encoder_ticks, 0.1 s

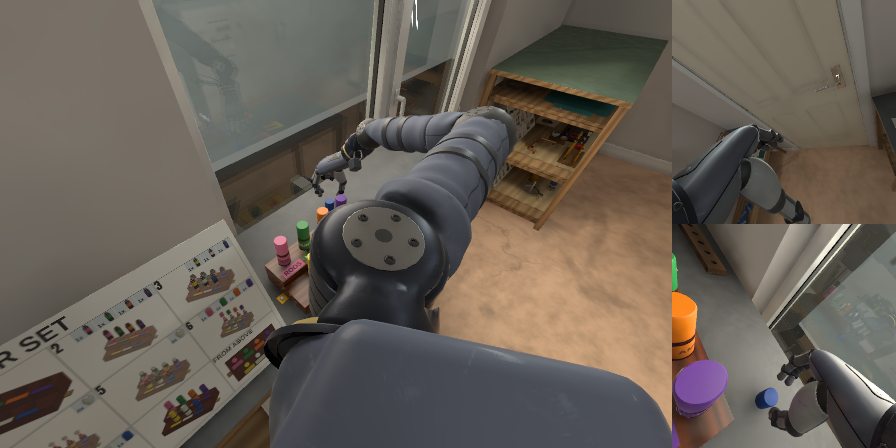R joints 95 117 -119 74 132 -43 -65, 235 -723 67, 0 0 -100, 100 -1 0, 39, tips 15 20 124, 24 74 126, 7 74 125, -10 40 66, -21 39 60. L joints 104 67 -53 113 88 -108 43, 440 320 475, 0 0 -100, -100 0 0, 96, tips 15 12 123, 21 -106 124, 4 -106 125, -13 -107 122, -28 -104 102. Torso joints 710. Base. Head -77 46. Camera 68 -79 623, 16 -68 -72, -97 -22 0
3128,3376,692,2890,3545,1562,1309,39,15,20,124,24,74,126,7,74,125,-10,40,66,-21,39,60,3232,2807,1441,3332,3045,823,2537,96,15,12,123,21,-106,124,4,-106,125,-13,-107,122,-28,-104,102,710,0,0,2048,1171,2572

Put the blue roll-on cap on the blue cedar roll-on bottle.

3137,3374,678,2886,3549,1566,1302,37,15,22,124,24,71,126,7,71,125,-10,40,66,-21,39,59,3232,2806,1441,3332,3045,823,2537,96,15,12,123,21,-106,124,4,-106,125,-13,-107,122,-28,-104,102,710,0,0,2048,1172,2572
